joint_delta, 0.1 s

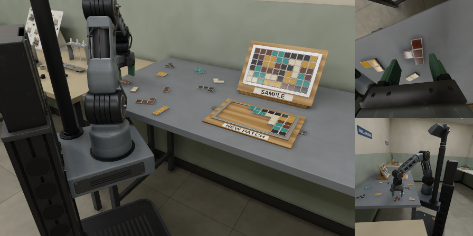R joints -66 16 106 0 57 134, 230 391 47, 0 1 -100, 92 38 0, 66. Torso joints 381. Base. Camera -66 -810 500, 37 79 -50, 90 -43 -1

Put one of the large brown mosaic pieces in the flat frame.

R494505498501493523500 B500500500
